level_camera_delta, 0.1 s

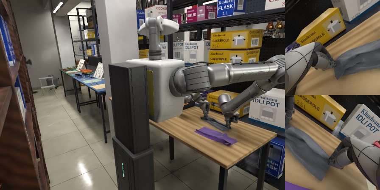R 554 572 1110, -3 100 5, 84 0 54, 0, tips 17 41 135, 18 56 136, 7 49 68, -11 47 61. L 455 566 1302, 3 100 -4, -84 0 -54, 0, tips 19 -52 133, 17 -66 135, 7 -49 67, -11 -47 60. Base. Camera 597, -2 28 96, 100 6 0

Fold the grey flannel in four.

R496501498t502521492i503478491m500500500r500500500 L498501497500500500501t501485493i502515494m500500501r500501500 B500500500
